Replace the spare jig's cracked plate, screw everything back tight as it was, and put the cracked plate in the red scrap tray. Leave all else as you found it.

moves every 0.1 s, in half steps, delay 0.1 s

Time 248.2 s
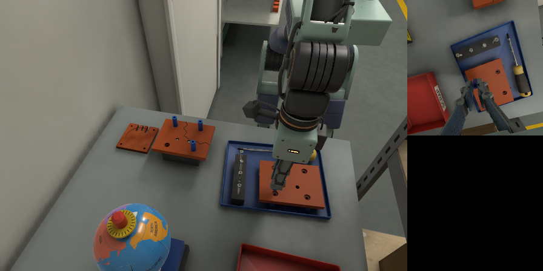C549 R536627328500600500524500597012e554501393

hold
hold
R502500499
hold
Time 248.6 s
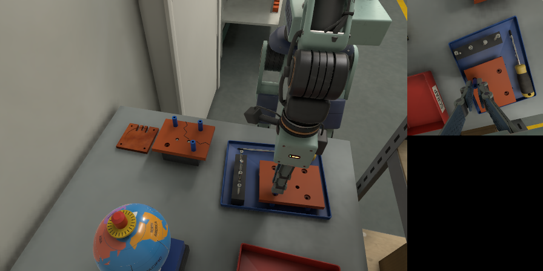C549 R536628328500600500524500597012e554502393

R500500500
R498504501
R498508501
R497512500
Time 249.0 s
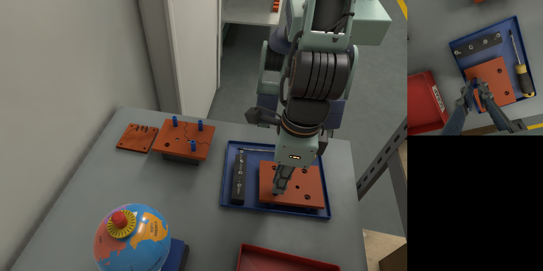C549 R536629328500600500524500597012e553502393

R499510498
R500506500
hold
hold
